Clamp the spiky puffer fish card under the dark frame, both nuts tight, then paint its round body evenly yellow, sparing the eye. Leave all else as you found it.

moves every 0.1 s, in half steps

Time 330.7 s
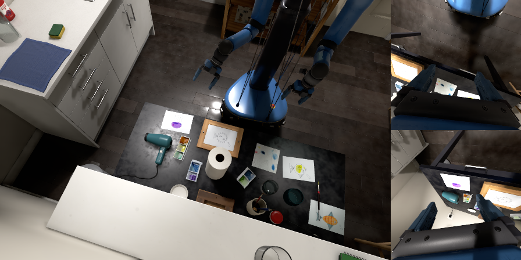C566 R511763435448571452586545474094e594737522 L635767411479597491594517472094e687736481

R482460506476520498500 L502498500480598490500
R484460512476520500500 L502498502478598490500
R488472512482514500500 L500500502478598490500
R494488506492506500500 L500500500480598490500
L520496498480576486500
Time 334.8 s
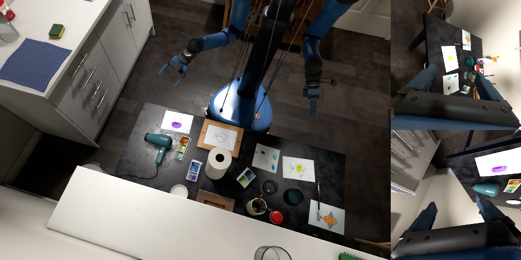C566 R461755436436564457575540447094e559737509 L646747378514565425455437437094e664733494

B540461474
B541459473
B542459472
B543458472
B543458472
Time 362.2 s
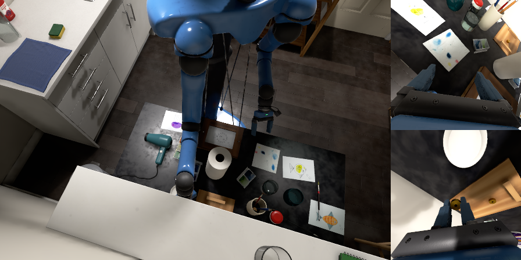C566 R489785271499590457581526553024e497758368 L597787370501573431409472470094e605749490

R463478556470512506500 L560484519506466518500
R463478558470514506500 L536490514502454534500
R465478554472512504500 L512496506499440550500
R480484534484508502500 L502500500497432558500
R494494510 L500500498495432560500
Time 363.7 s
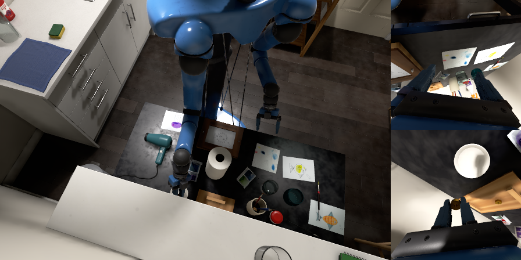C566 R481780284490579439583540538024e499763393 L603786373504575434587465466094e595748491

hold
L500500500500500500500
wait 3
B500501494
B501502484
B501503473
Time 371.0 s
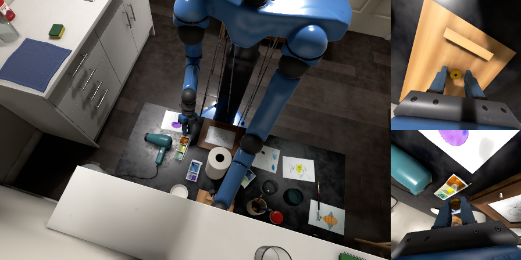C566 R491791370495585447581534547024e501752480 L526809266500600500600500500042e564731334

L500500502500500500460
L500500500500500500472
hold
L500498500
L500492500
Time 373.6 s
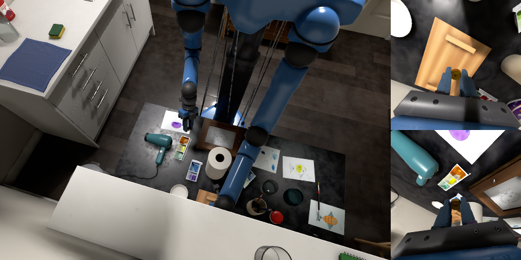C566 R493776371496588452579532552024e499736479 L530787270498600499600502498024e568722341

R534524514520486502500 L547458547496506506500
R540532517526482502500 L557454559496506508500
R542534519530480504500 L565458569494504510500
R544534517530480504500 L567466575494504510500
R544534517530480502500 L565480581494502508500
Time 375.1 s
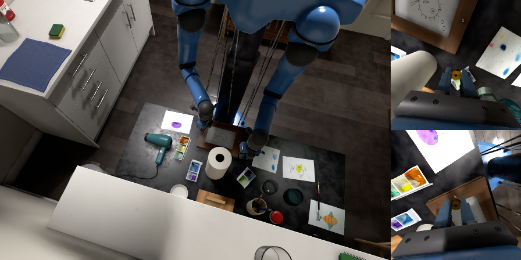C566 R515793380500600500553500585024e491744456 L566785336491599495599509491024e605744412

L501530602506498492500
L497530602506502492500
L495530600504506492500
L497522570504506494500
L498508530
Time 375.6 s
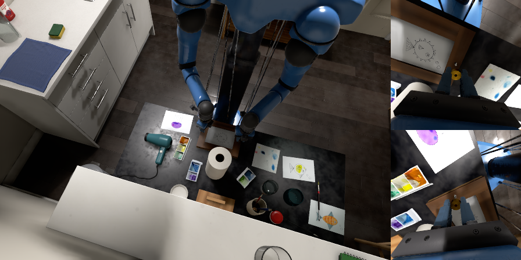C566 R515793380500600500554500584024e491744456 L566793363500600499599500490024e623738420

L498502506
hold
hold
hold
R500514500 L500514500
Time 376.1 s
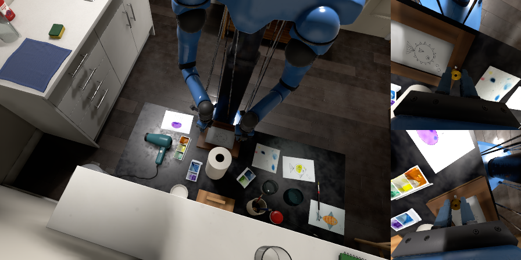C566 R515794380500600500553500584024e491744456 L566794365500600500599500490024e624738420

R500528498 L500528498
R498530498 L500528498
R498524498 L500522498
R500516500 L500516500
R500508500 L500510500
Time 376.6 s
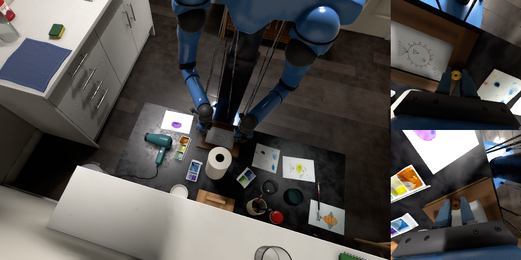C566 R515801380500600500554500584024e491744456 L566800365500600500599500490024e623738420

R500504500
R502502500 L502502498
hold
R500500500 L500500502
R500500502
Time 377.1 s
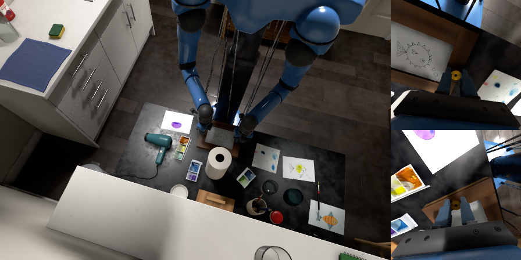C566 R515801380500600500553500585024e491744456 L566801365500600500599500489024e623738421

R500500502 L498500502
R498500502
L498500500
R498502500
L498500498
hold
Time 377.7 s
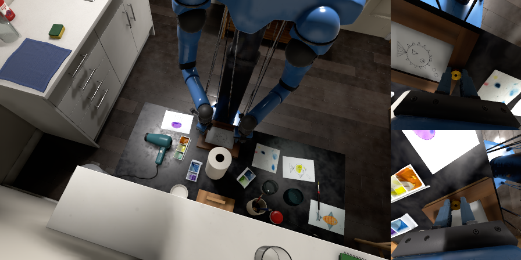C566 R515801380500600500554500584024e491743456 L566801365500600500599500489024e623738420

R500502498 L500500498
R500504500 L500502500
L500504500
R498506502 L500506500
R498508502500506500500 L500506500500508500500
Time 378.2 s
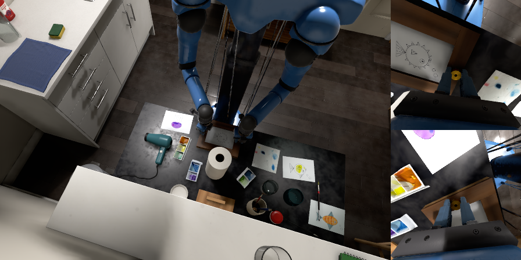C566 R515802380501600500553500585024e491744456 L566802365500600500599500489024e623738420

R498506502500544500500 L500504502500546500500
R500502500500586500500 L500502502500584500500
R500498500500604500500 L500500500500602500500
R500498500500606500500 L500500500500606500500
R500498500502606500500 L500500500500606500500
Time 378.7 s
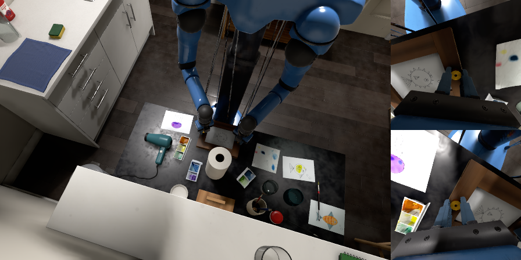C566 R515803380500600500596500527024e491743456 L566803365500600500567500425024e623738420

R500498500502606500500 L500500502500606500500
R498498500500606500500 L500500502500606500500
R498498500500606500500 L500500502500606500500
R498498500500606500500 L500500502500606500500
R500498500500608500500 L500500502500606500500
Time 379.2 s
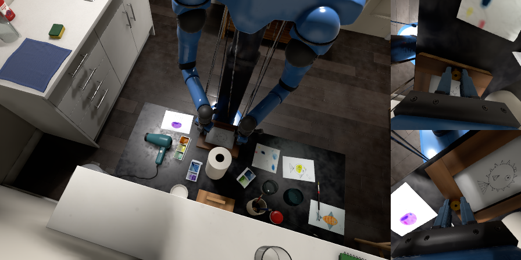C566 R515803380500600500581500441024e491743456 L566803364500600500483500402024e623738420

R500498500500608500500 L500500502500606500500
R500498500500606500500 L500500502500606500500
R500498500500606500500 L500500502500606500500
R498498500500606500500 L500500502500606500500
R498498500500606500500 L500500502500608500500
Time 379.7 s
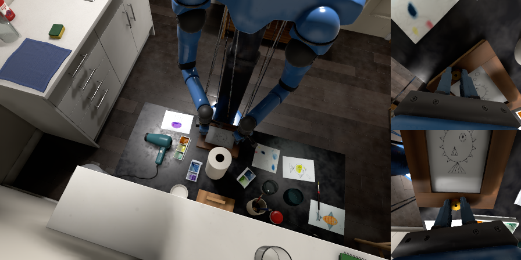C566 R515803380500600500483500402024e491743456 L566803364500600500404500471024e623739420

R500498500500606500500 L500500502500606500500
R500498500500604500500 L502500502500604500500
R500498500500596500500 L502500502500596500500
R500498500500562500500 L502500502500560500500
R500498500500524500500 L502500502500524500500
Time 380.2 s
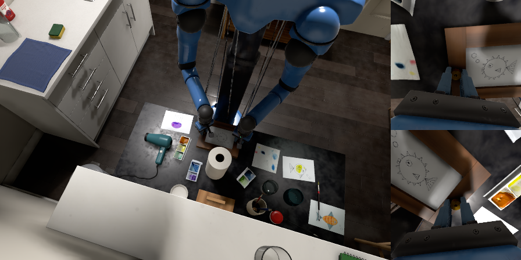C566 R515803380500600500414500449024e491744456 L566803364500600500416500554024e623738420

R500498500500506500500
hold
hold
R500498500500500500510 L502500502500500500510
R500498500500500500508 L502500502500500500509
hold
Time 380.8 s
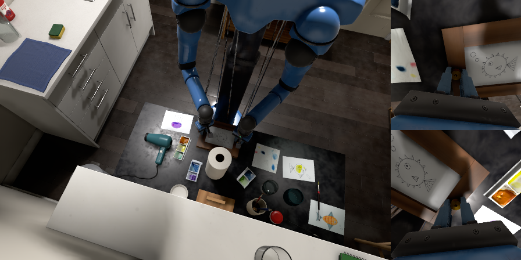C566 R515803379500600500413500451030e491744456 L566803364500600500418500557024e623738420

hold
R500500502 L500500500500498500500
hold
hold
hold
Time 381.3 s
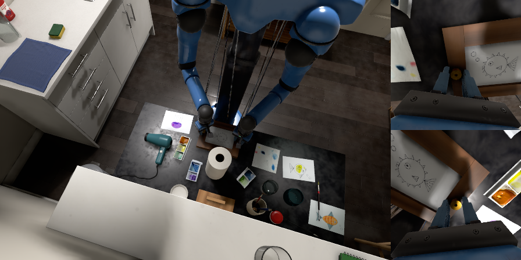C566 R515803380500600500413500451032e491743456 L566803365500600500417500556033e623738420

R500500500500474500500 L500498498500474500500
R500500500500430500500 L500498498500430500500
R500500500500400500500 L500500500500400500500
R500500500500392500500 L500500500500392500500
R500498500500390500500 L500500500500390500500
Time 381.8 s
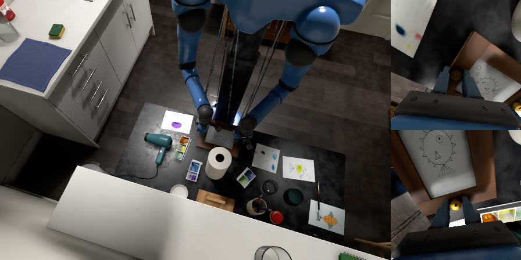C566 R515803380500600500471500404032e491743456 L566803364500600500401500483033e623738420

R500498500500390500500 L498500500500390500500
R500500500500390500500 L500500500500390500500
R500500500500390500500 L500498500500390500500
R500500500500390500500 L500498502500390500500
R500498500500390500500 L500500502500390500500
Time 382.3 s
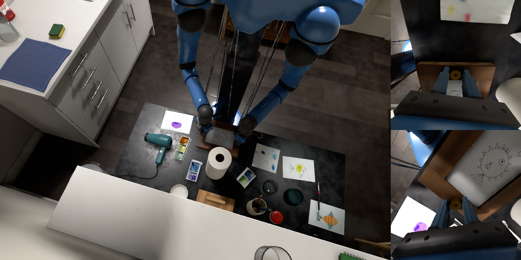C566 R515803380500600500560500420032e491743456 L566803364500600500455500410033e623738420

R502498500500390500500 L500500500500390500500
R502500500500388500500 L500500500500390500500
R500500500500388500500 L500500500500390500500
R500500500500390500500 L500498500500390500500
R500500500500390500500 L500498500500388500500
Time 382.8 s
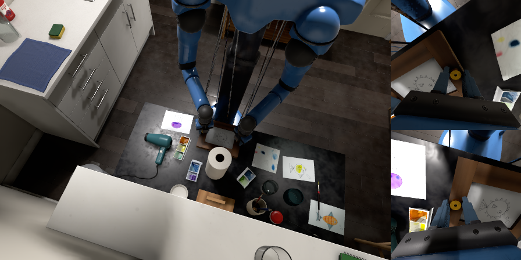C566 R515803380500600500597500523032e491744456 L566803364500600500564500423033e623738420

R500500500500390500500 L500500500500390500500
R500498500500390500500 L500500500500390500500
R500498500498390500500 L500500500500390500500
R500500500498390500500 L500500500500390502500
R500500500500390500500 L500500500500390500500
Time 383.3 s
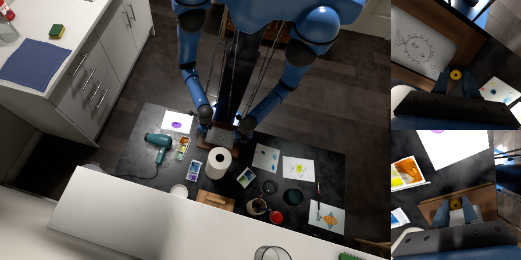C566 R515803380500600500529500596032e491743456 L566803364500600500599500517033e623738420

R500500500500390500500 L500498500500390500500
R500500500500390500500 L498498500500390500500
R498500500500390502500 L500500500500390500500
R500498500500390500500 L500500500500390500500
R500498500500390500500 L500500500500390500500
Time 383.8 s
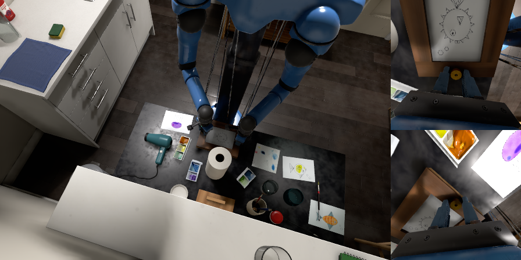C566 R515803380500600501432500573032e491744456 L566803364500600500535500594033e623738420

R500500500498390500500 L500498500500390500500
R500500500500390500500 L500498500500390500500
R500498500500390500500 L500500500500390500500
R500498500500416500500 L500500500500414500500
R500500502500460500500 L500500500500458500500
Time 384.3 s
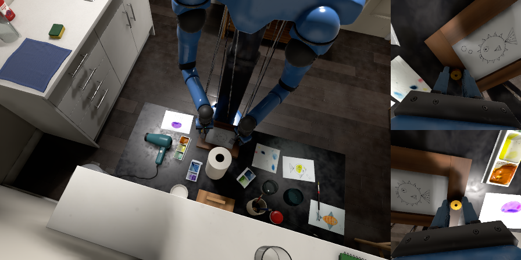C566 R515803380500600500400500496032e491744456 L566803364500600500451500587033e623739420

hold
R500500500
R500500500500500500468 L500500500500502500468
hold
hold
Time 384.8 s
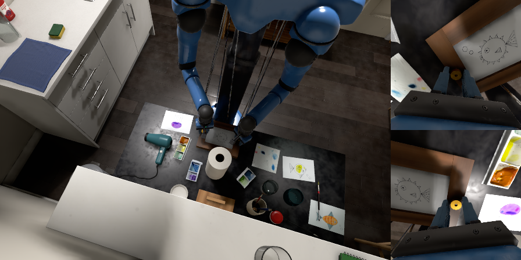C566 R515803380500600500400500491028e491744456 L566803364500600500447500585031e623739420

hold
hold
hold
R500500500500526500500 L500498500498524500500
R500500500500570500500 L500498500498568500500
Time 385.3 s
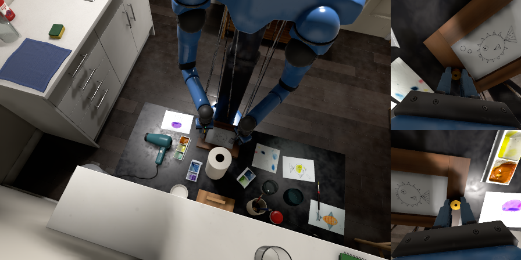C566 R515803380500600500400500506024e491744456 L566803364500600500460500592024e623738420

R500500500500600500500 L500500500500600500500
R500500500500608500500 L500500500500610500500
R500500500500610500500 L500500500500610500500
R500500500500610500500 L500500500500610500500
R500500500500610500500 L500500498500610500500
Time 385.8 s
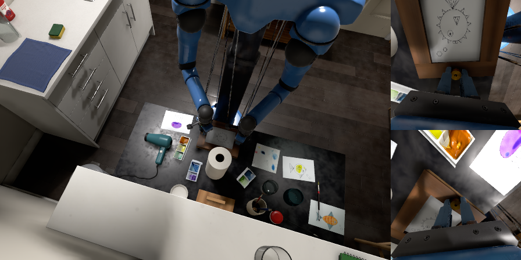C566 R515803380500600500453500588024e491744456 L566803365500600500558500581024e623738420

R500500500500610500500 L500500498500610500500
R500500500500612500500 L500500498498610500500
R500500500500610500500 L500500498498610500500
R500500500500610500500 L500500498500612500500
R500500500500610500500 L500500498500612500500
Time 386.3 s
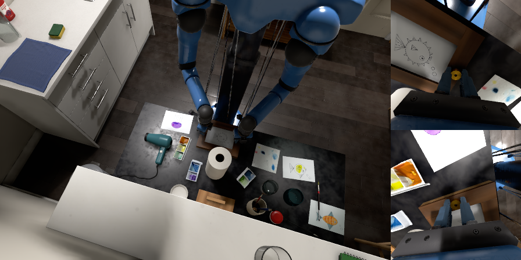C566 R515803380500600500554500584024e491744456 L566803365500600500599500490024e623738420

R500500500500610500500 L500500498500610500500
R500500500500610500500 L500500498498610500500
R500500500500610500500 L500500498498610500500
R500500500500610500500 L498500498500610500500
R500500500500612500500 L498500500500610500500
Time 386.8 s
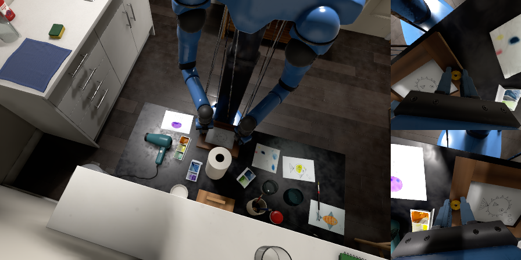C566 R515803380500600500600500496024e491744456 L566803364500600500541500409024e623738420

R500500500500612500500 L498500500500610500500
R500500500500610500500 L498500500500610500500
R500500500500610500500 L498500500500610502500
R500500500500610500500 L498500500500610502500
R500500500500610500500 L498500500500612500500
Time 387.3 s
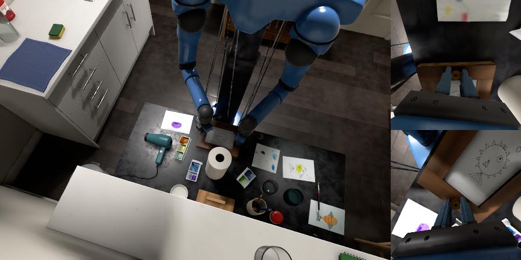C566 R515803380500600500555500417024e491744456 L566803364500600500451500413024e623738420

R500500500500610500500 L500500500500612500500
R500502500500610500500 L500500500500610500500
R500502500500610500500 L500500500500610500500
R500502500500610500500 L500500500500610500500
R500502500500610500500 L500500500500610500500
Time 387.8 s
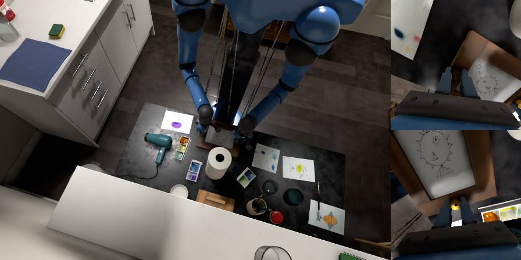C566 R515803380500600500447500415024e491744456 L566803364500600500400500510024e623739420

R500502500500612500500 L500500500500610500500
R500502500500586500500 L500500500500586500500
R500502500500540500500 L500500500500542500500
R500502500500510500500
hold
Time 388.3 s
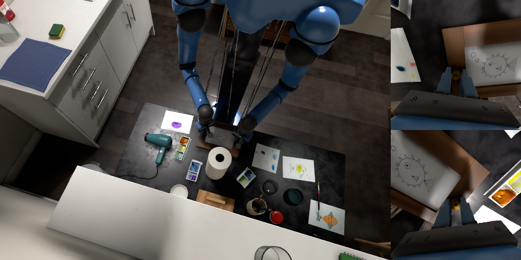C566 R515803380500600500413500451024e491744456 L566803364500600500417500556024e623738420

hold
R500502500500500500510 L500500500500500500510
R500502500500500500508 L500500500500500500508
hold
hold
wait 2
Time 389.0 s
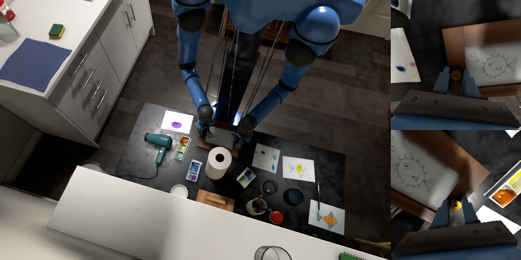C566 R515803380500600500413500451032e491744456 L566803364500600500417500556032e623739420

L500500500500476500500
R500498500 L500500500500434500500
R500498500500474500500 L500500500500406500500
R500500500500430500500 L500500500500398500500
R500500500500400500500 L500500500500398500500
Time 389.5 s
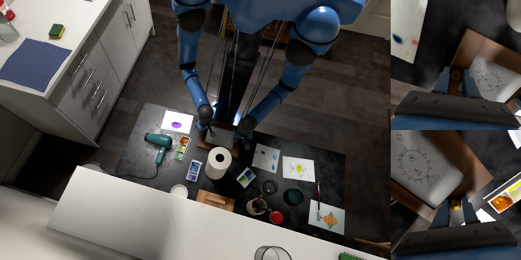C566 R515803380500600500421500439032e491744456 L566803364500600500400500508032e623739420

R500500500500390500500 L500498500500398500500
R500500500500390500500 L500498500500398500500
R500500500500390500500 L500500502500396500500
R500498500500390500500 L500500502500396500500
R500498500500390500500 L500500500500398500500
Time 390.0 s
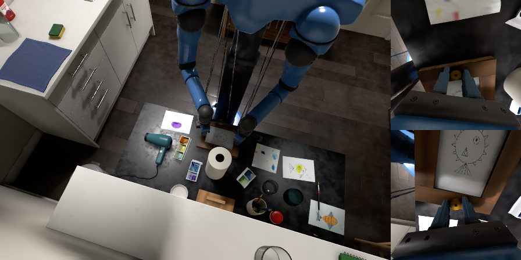C566 R515803380500600500522500403032e491744456 L566803365500600500446500416032e623738420

R500500500500390500500 L500500500500398500500
R500500500500390500500 L500500500500398500500
R500500500500390500500 L500500500500396500500
R500500500500390500500 L500498500500396500500
R500500500500390500500 L500498500500398500500
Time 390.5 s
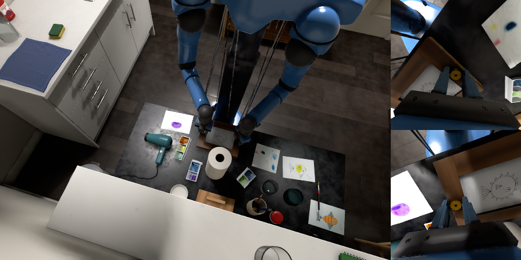C566 R515803380500600500592500461032e491743456 L566803364500600500530500405032e623738420

R500498500500390500500 L500500500500398500500
R500498500500390500500 L500500500500396502500
R500500500500390500500 L500500500500398502500
R500500500500390500500 L500500500500398500500
R500500500500390500500 L500500500500396500500
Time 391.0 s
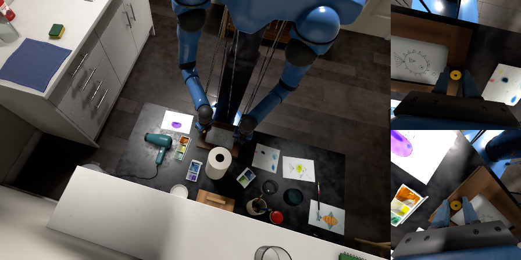C566 R515803380501600500580500560032e491744456 L566803364499600500596500471032e623738420

R500500500500390502500 L500498500500396500500
R500500500500390502500 L500498500500398500500
R500498500500390500500 L498500500500398500500
R500498500500390500500 L500500500500398500500
R500500500500388500500 L500500500500398500500
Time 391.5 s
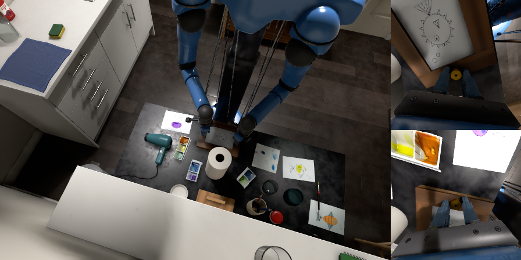C566 R515803380500600500478500598032e491744456 L566803364500600500571500571032e623738420

R500500500500388500500 L500500500500396500500
R500500500500390500500 L500500500500396500500
R500500500500390500500 L500498500500398500500
R500500500500390500500 L500498500500398500500
R500498500500390500500 L500500500500396500500
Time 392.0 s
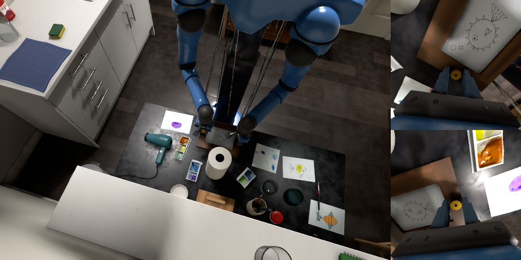C566 R515803380500600500404500529032e491744456 L566803364500600500481500598032e623739420

R500498500500414500500 L500500500500420500500
R500500500500460500500 L500500500500462500500
R500500500500490500500
hold
R500500500500500500469 L500500500500500500468
hold
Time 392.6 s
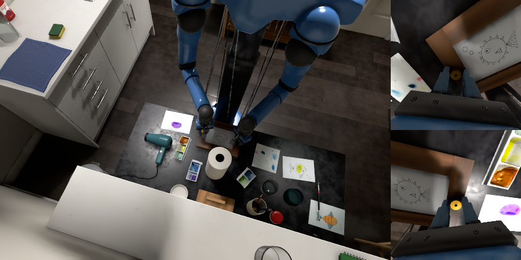C566 R515803380500600500400500490032e491744456 L566803364500600500447500585032e623739420

hold
hold
hold
hold
R500498500500526500500 L500498500498526500500
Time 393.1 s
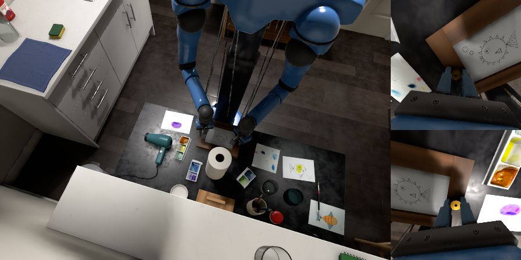C566 R515803380500600500400500490024e491744456 L566803364500600500447500585024e623739420

R500498500500570500500 L500498500498570500500
R500500500500600500500 L500500500500600500500
R500500500500610500500 L500500500500610500500
R500500500500610500500 L500500500500610500500
R500500500500610500500 L500500500500610500500
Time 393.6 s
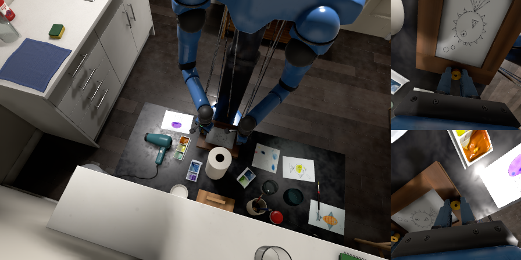C566 R515803380500600500429500570024e491744456 L566803364500600500530500595024e623738420

R500500500500610500500 L500500500500610500500
R500500500500610500500 L500500500500610500500
R500500500500610500500 L500500498500610500500
R500500500500612500500 L500500498500610500500
R500500500500612500500 L500500498500610500500
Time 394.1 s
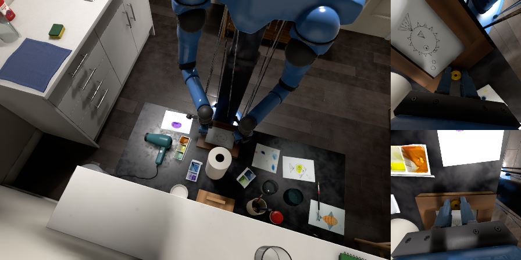C566 R515803380500600500525500597024e491744456 L566803365500600500598500522024e623738420

R500500500500610500500 L500500498500612500500
R500500500500610500500 L500500498500612500500
R500500500500610500500 L500500498500610500500
R500500500500610500500 L500500498500610500500
R500500500500610500500 L498500500500610500500
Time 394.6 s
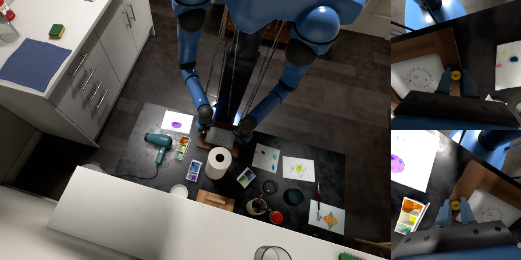C566 R515803380500600500593500537024e491744456 L566803365500600500575500434024e623738420

R500500500500610500500 L498500500500610500500
R500500500500610500500 L498500500500610500500
R500500500500610500500 L498500500500612500500
R500500500500612500500 L498500500500612500500
R500500500500612500500 L498500500500610500500
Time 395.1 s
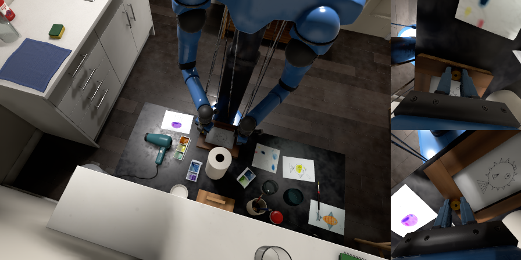C566 R515803380500600500572500430024e491743456 L566803364500600500470500405024e623739420

R500500500500610500500 L498500500500610500500
R500500500500610500500 L498500500500610500500
R500500500500610500500 L498500500500610500500
R500500500500610500500 L500500502500610500500
R500500500500610500500 L500500502502610500500
